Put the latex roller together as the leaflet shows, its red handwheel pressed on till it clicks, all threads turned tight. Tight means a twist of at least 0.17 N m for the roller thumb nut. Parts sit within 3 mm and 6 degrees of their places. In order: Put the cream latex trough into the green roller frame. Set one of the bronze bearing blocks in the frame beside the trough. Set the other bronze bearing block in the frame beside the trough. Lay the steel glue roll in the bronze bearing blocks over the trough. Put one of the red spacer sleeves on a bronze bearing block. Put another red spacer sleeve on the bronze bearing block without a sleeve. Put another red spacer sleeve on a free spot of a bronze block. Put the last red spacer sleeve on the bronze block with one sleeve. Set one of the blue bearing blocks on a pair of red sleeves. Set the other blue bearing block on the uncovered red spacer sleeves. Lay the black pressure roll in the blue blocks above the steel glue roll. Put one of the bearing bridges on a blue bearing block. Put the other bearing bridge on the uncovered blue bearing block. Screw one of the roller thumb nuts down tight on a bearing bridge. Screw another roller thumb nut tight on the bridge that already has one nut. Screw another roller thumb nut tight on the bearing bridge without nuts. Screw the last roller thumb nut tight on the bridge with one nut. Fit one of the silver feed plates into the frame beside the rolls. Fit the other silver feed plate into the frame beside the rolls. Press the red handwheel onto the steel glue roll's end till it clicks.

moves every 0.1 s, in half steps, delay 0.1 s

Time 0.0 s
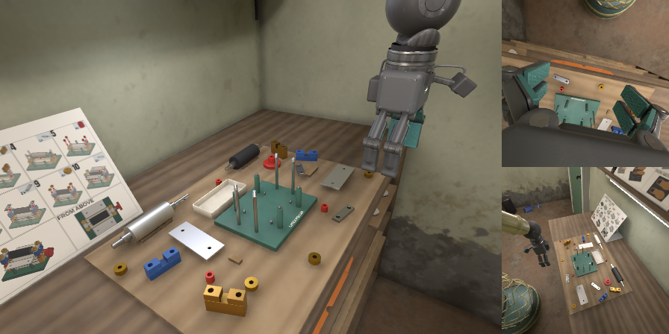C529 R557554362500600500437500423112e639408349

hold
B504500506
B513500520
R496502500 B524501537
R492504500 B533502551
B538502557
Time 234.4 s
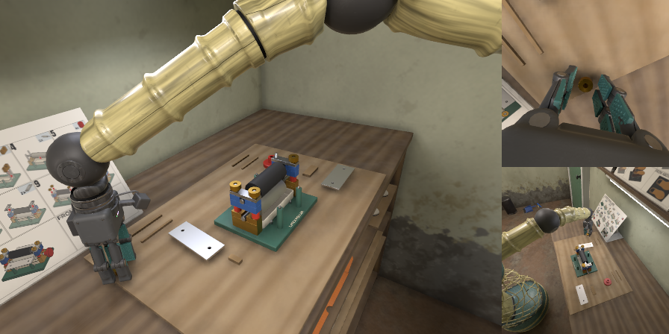C529 R431602354500600500518500402040e538491370

hold
hold
hold
hold
hold
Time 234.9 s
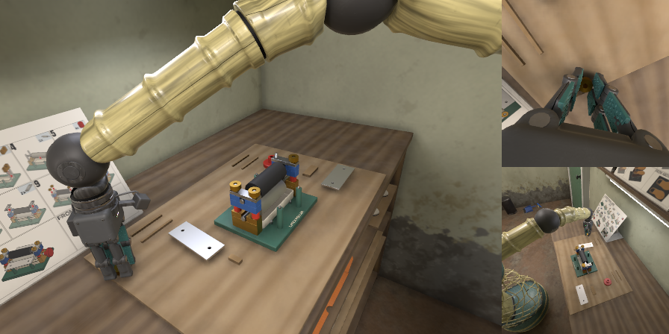C529 R431602355500600500518500402020e538491370

R502478498
R504456500500498500500
R512430509500490500500
R525418517500480500500e533442533
R548430536500462500500
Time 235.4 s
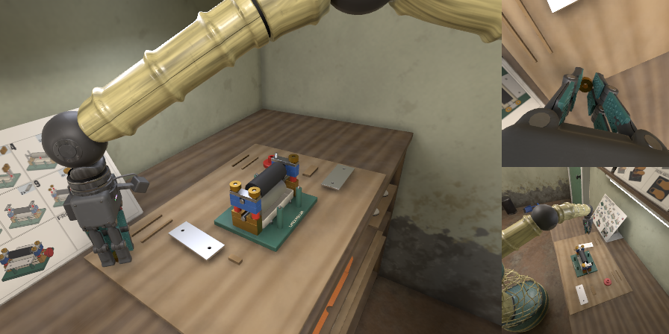C529 R433588356499600501525501403020e542480374

R572454553500446498500
R581466560498438498500
R583470562498436498500e572464589
R583470562500434498500e574472587
R583472560500434498500e576478581
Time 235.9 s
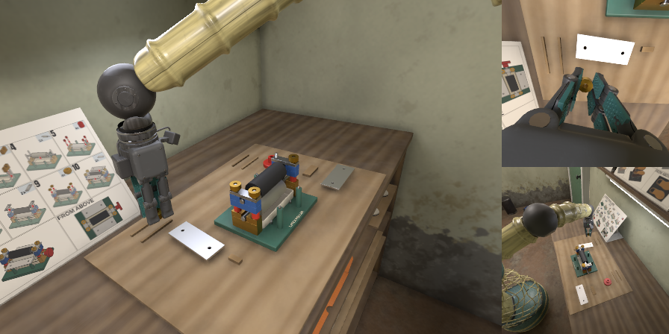C529 R454578372499600500573501432020e561468396

R583472560500436498500e579482578
R583472562500436498500e581486576
R583472562500434498500e585490574
R583474562500434498500e587494570
R583474562500436498500e587498566
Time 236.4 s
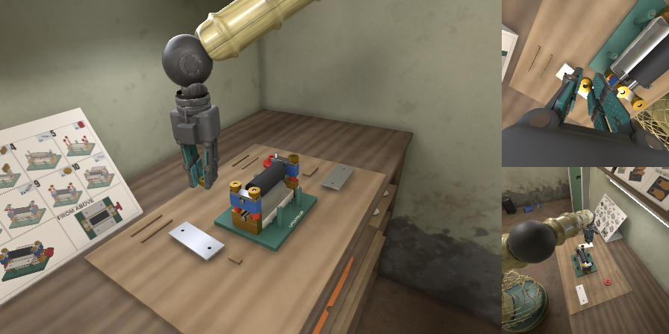C529 R476571389499600500599501487020e584464417

R583472562500436498500e591500562
R583472560500434498500e593506560
R583472560500434498500e594510556
R583472562502436498500e596510550
R581476562502436498500e594518546
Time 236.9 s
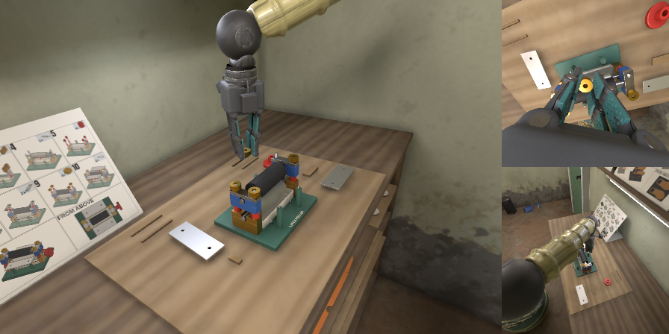C529 R499563406499600500589501546020e610465433

R578488557500438498500e588524542
R570504551500446496500e574530537
R543522532500466498500e541526524
R517534513500486498500
R502528502
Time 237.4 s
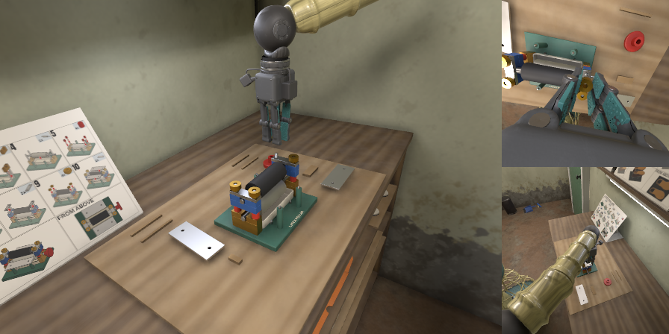C529 R513566417501600499565500576020e625471441

R500514498
R502506498
hold
hold
hold
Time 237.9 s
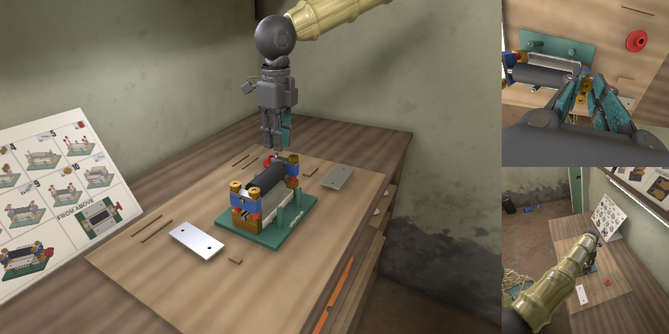C529 R513568417501600500565500576020e625472442

hold
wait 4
R498504500500498500500
R498512500
R498514500
R500512498
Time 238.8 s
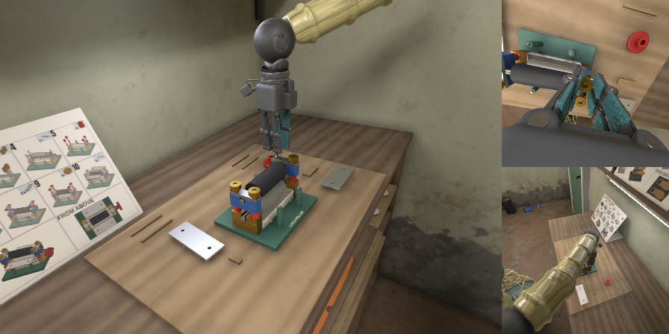C529 R513570417501600500564500577020e624472442

R500510498
R500510498
R500510498
R500508498
R500504500
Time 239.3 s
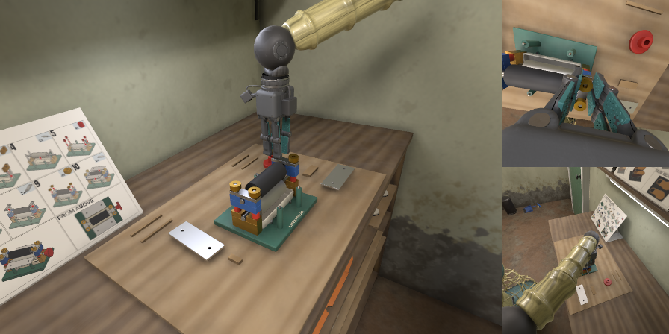C529 R513573417501600500564500577020e623473442

hold
hold
R498502500500544500500
R498502498500588500500e485454475
R498502500502604500500
R500502500502606500500
